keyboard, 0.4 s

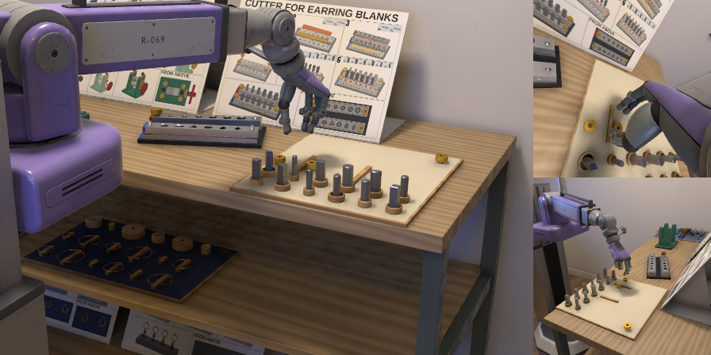R 70 535 1630, -10 99 -7, 77 13 63, 38, tips 15 21 121, 23 74 123, 6 74 123, -8 32 78, -18 32 70. Base. Camera 626, 0 37 93, 100 -1 0

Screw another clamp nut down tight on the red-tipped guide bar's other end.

> d21 s16 k1 q6 j1 x1
